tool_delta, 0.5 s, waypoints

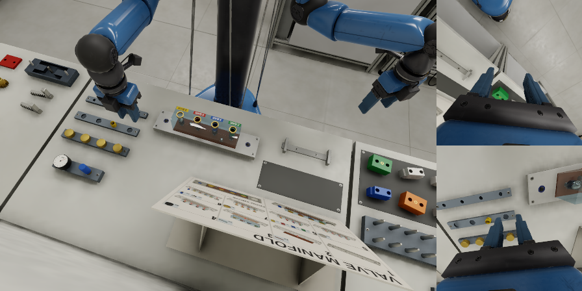R -232 605 390, 0 100 0, 95 0 -30, 29. L 462 568 414, 0 100 0, 95 0 30, 64. Base. Camera 1534, 3 90 44, 100 -3 0

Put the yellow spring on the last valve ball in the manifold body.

R485437523501500500500 L500500500 B500500500
